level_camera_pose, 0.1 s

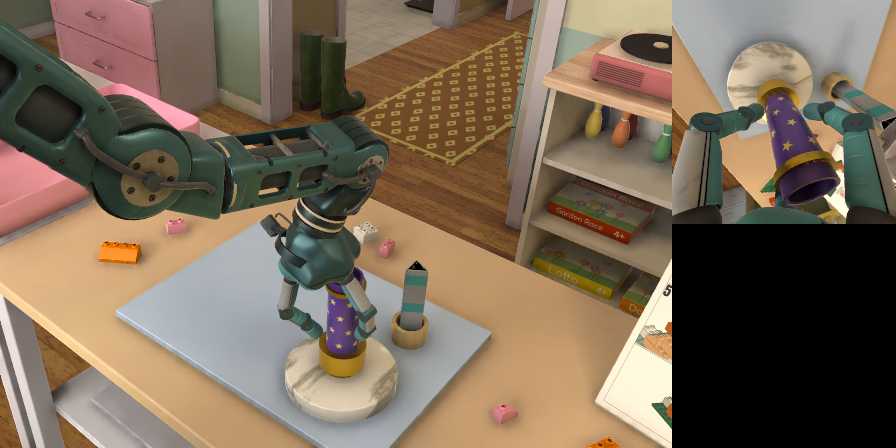R 28 634 728, 28 96 7, 93 -28 22, 53, tips 0 -35 152, 30 17 152, -30 17 152. Camera 1519, 2 56 83, 100 -3 0
R507659432528596507593472522053t500500500i500500500m500500500

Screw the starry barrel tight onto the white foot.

R507659432522596518573472563054m500501500
